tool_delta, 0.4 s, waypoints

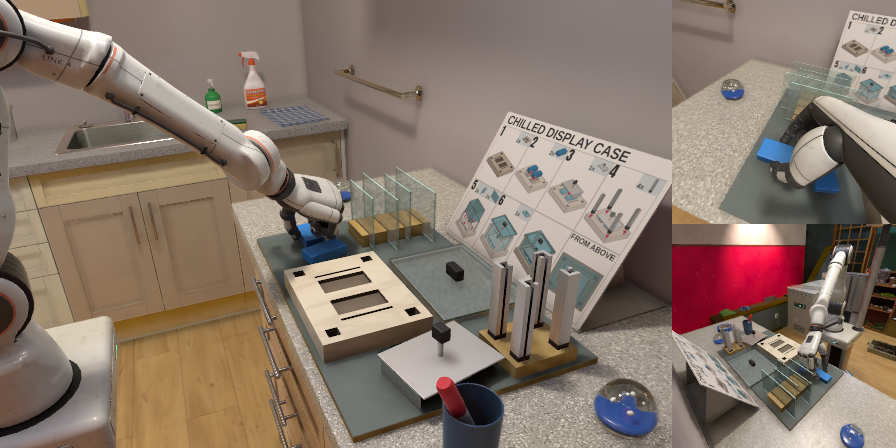R -85 482 1017, -16 89 42, 94 0 34, 21, tips 21 36 176, 22 95 178, 9 62 104, -14 57 93, -30 56 84. Base. Camera 1430, -2 42 91, 100 6 0

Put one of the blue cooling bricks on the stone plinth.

R510500459498500505483t503535488i505466488m500500491r500501492l500502493 B500500500
